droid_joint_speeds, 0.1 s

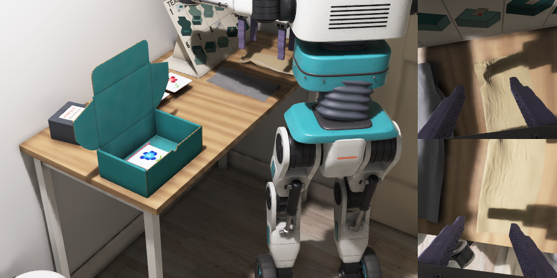R joints 82 -2 -95 86 -97 85 -143, 383 87 89, -1 0 -100, 78 -62 0, 75. L joints 79 43 -88 95 -98 85 -77, 485 216 88, 0 0 -100, 78 -62 0, 75. Torso joints 373. Base. Camera -1607 572 1106, 82 -8 -57, -10 -99 0

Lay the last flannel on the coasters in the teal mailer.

[0.00, 0.00, 0.01, -0.04, 0.00, 0.01, 0.20, 0.42, 0.04, 0.11, 0.00, 0.15, 0.01, 0.07, -0.04, 0.41, 0.000, 0.000, 0.000, 0.00]
